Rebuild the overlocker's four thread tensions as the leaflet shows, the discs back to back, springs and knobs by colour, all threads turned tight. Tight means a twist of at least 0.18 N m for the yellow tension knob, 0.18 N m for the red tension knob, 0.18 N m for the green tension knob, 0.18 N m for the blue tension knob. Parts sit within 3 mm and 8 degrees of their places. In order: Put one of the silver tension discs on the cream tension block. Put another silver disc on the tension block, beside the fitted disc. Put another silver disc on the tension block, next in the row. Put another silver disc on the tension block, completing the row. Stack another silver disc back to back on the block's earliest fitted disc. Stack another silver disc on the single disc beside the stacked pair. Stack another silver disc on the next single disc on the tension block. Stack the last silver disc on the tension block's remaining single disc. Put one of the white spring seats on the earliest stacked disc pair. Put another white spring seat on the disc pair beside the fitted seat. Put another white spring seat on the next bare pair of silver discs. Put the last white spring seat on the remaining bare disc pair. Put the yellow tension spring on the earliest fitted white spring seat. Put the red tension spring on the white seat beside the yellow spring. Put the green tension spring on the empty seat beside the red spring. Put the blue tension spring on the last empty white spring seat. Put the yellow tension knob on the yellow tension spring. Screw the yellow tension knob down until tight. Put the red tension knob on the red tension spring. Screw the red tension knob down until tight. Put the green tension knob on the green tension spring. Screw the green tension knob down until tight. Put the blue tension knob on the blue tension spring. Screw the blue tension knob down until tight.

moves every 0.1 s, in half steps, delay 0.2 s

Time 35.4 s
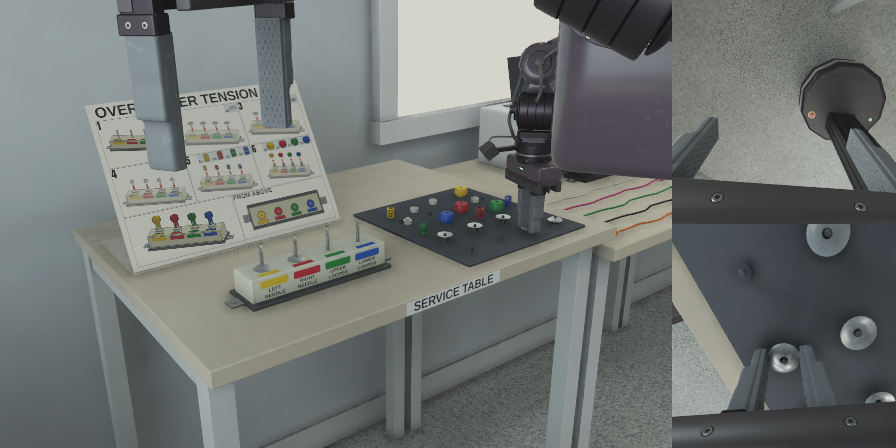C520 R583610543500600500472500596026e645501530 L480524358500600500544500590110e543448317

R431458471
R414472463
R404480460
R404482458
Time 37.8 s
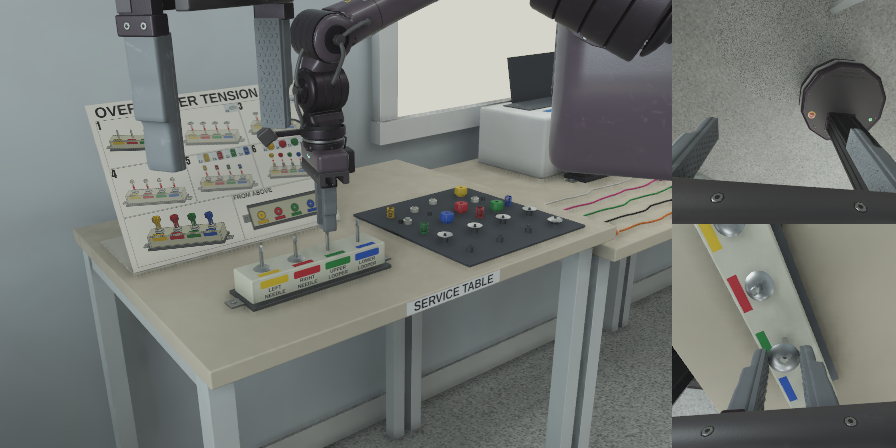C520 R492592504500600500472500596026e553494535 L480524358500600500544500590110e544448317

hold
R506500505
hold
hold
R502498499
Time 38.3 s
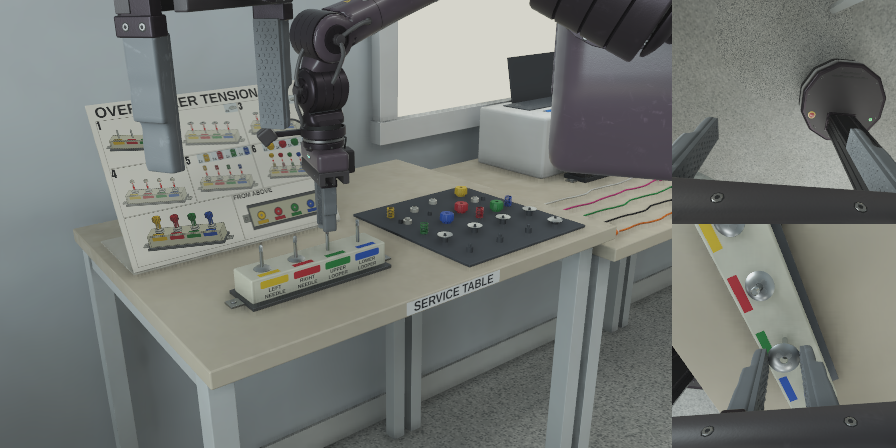C520 R492592505500600500472500596026e553494535 L480524358500600500544500590110e544448317

hold
R502500499
R502502501
R502506501
R502510499
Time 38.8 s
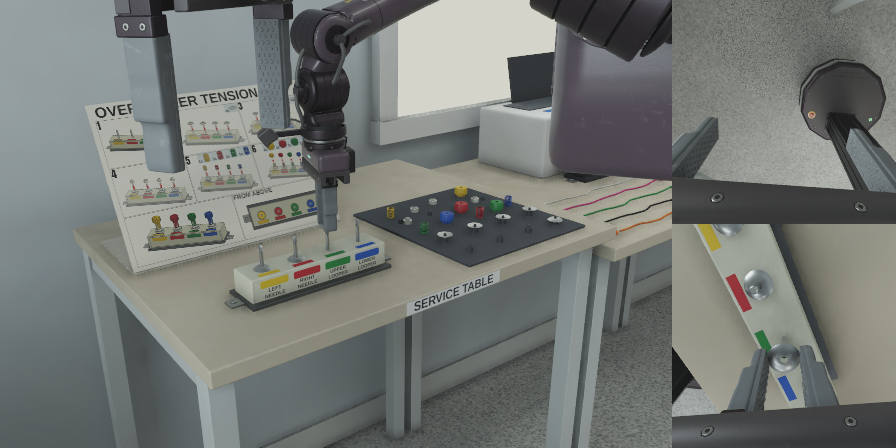C520 R492592505500600500472500596026e553494535 L480524358500600500544500590110e544448317

R502510499
R502510501
R502510501
R504508501
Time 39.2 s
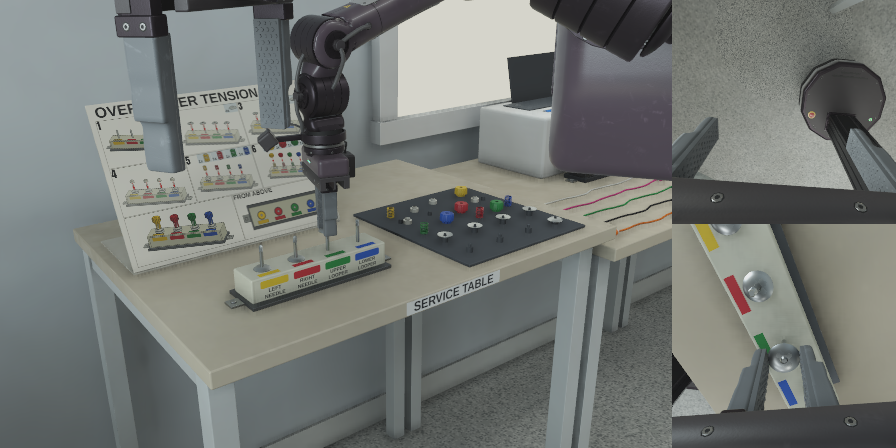C520 R492594505500600500472500596026e552496535 L480524358500600500544500590110e544448317

R502506501
R502504501
hold
hold
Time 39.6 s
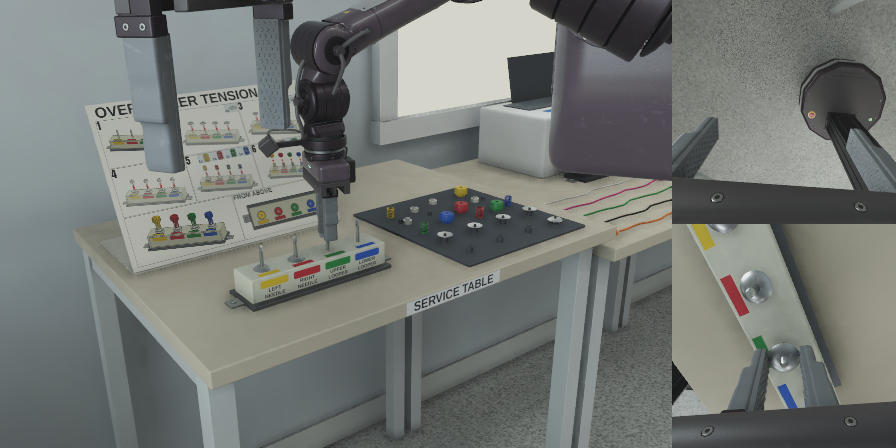C520 R492597505500600500472500596026e552497535 L480524358500600500544500590110e544448317

hold
R502502499
R502508499
R502510501
R502510501
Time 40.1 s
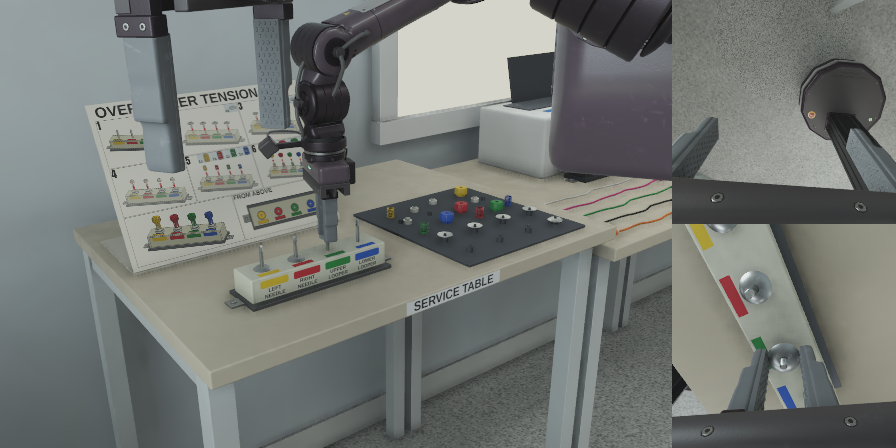C520 R492597505500600500472500596026e552497535 L480524358500600500544500590110e544448317

R504510501
R504510501
R502510501
R502510499
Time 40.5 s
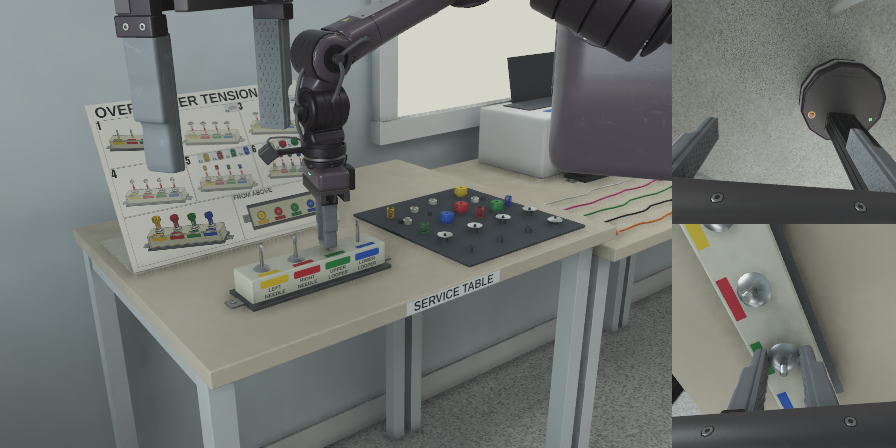C520 R492600505500600500472500596026e552498534 L480524358500600500544500590110e544448317

R502508499
hold
hold
R504500501500500500514
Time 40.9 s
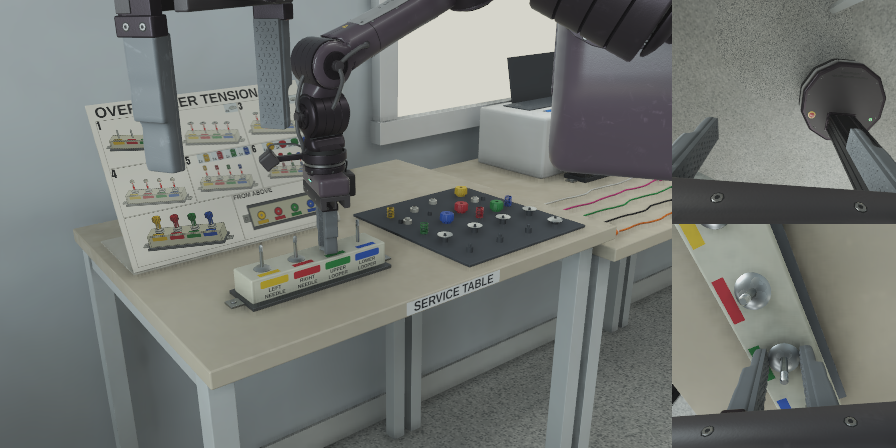C520 R492602505500600500472500596026e551500534 L480524358500600500544500590110e544448317

hold
hold
hold
hold
hold
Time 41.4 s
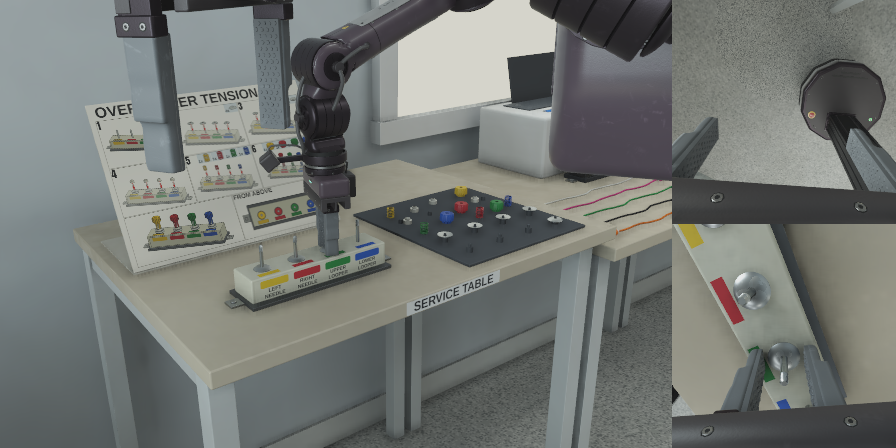C520 R492602505500600500472500596040e551500534 L480524358500600500544500590110e544448317

R502496499
R502482499
R502462501
R517446507e519466513
R536440514
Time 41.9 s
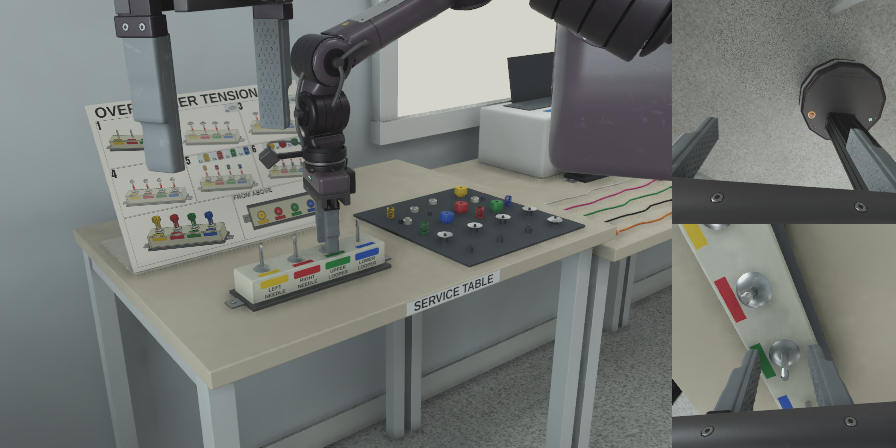C520 R492600505500600500472500596040e551499534 L480524358500600500544500590110e544448317

R561456528
R585482539
R597498544
R599504544
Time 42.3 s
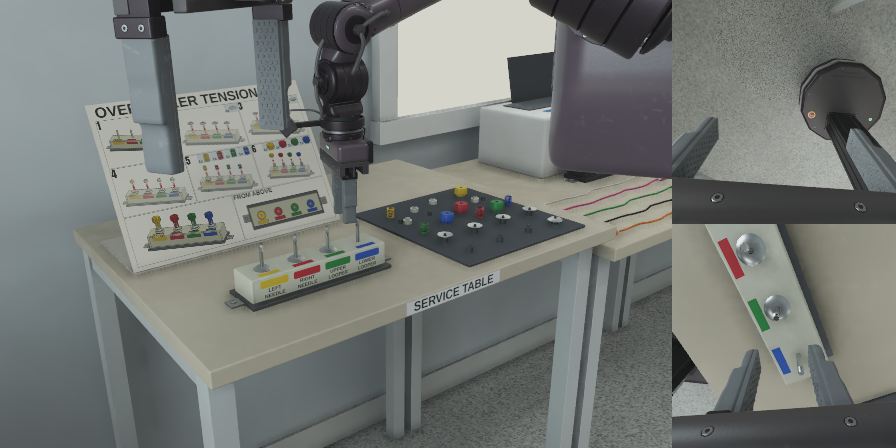C520 R501589509500600500472500596040e560493539 L480524358500600500544500590110e544448316

R599508544
R597510544
R596510542
R596512542
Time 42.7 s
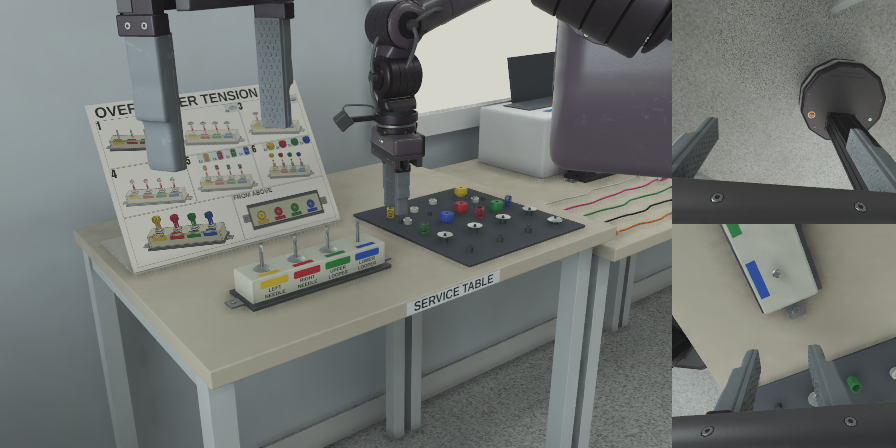C520 R523591519500600500472500596040e582494547 L480524358500600500544500590110e543448317

R596514542
R596514542
R596514542
R596514540
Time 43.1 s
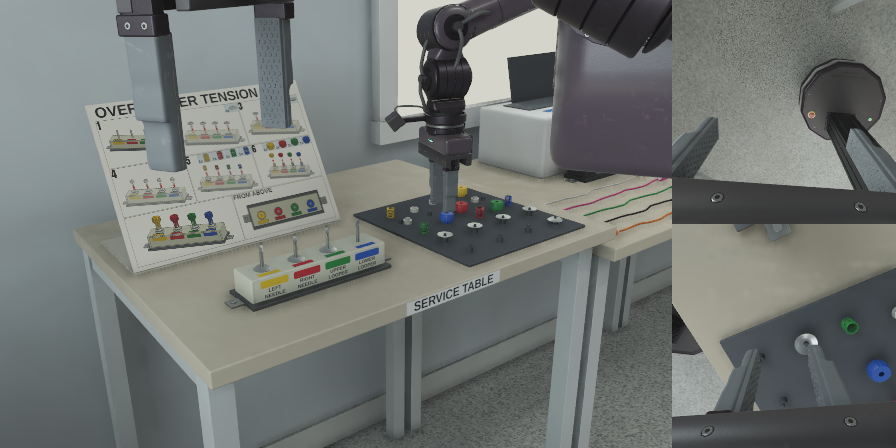C520 R544594529500600500472500596040e607497548 L480524358500600500544500590110e543448317

R596514540
R596514540
R594512543e588512445
R596514542e573504445
